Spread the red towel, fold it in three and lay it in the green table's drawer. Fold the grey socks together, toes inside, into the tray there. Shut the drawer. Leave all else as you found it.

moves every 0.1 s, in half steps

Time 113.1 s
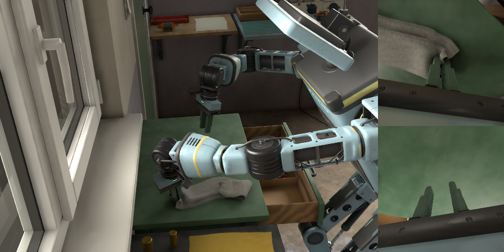C529 R502716624485598492457500590031e551675693 L476739549509598518409516461006e539672504

L513462505494510519500
L511472505495508513500
L506484503497504508500
hold
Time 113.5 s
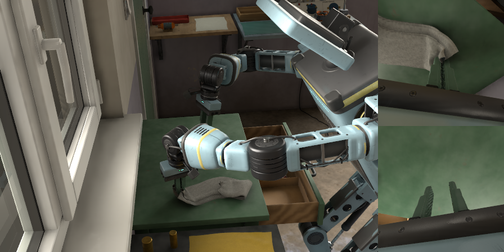C529 R503716624485598492457500590031e551675693 L479732551498599513406502467004e540666495

hold
hold
hold
L506492505500504500500
L515482508498508502500
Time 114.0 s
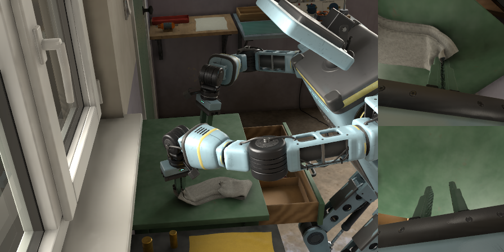C529 R502716624485598492457500590031e551675693 L479731551498599514405502468004e540666495

L529468515495514506500
L544458523495522508500
L559454529493532507500
L569458530491540507500e504464482
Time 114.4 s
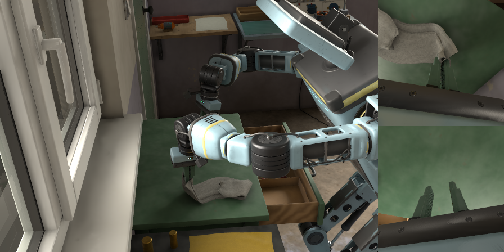C529 R502716624485598492457500590031e551675693 L488723555494599510402496483004e540660490

L575470528491542507500e504464486
L580486521491540507500
L585506511491538509500
L586522505491536509500
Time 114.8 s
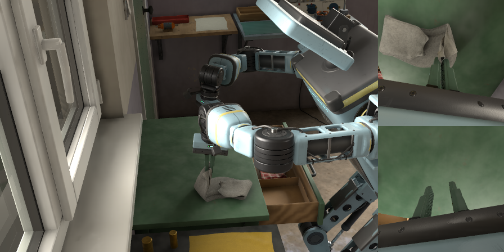C529 R502716624485598492457501590031e551675693 L505720560490599506402489514004e542655486

L576536502493528507500
L564544501496518504500e503508488
L548548499498508502500
L534548498
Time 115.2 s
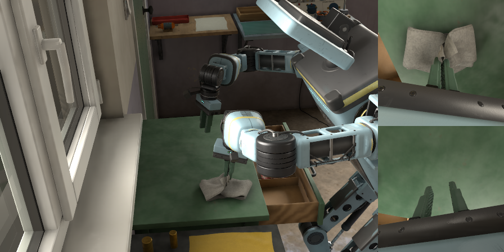C529 R502716624484598492457500590031e551674693 L518727560487599504405486528004e542656483

L522540498
L514524500
L508512501
hold
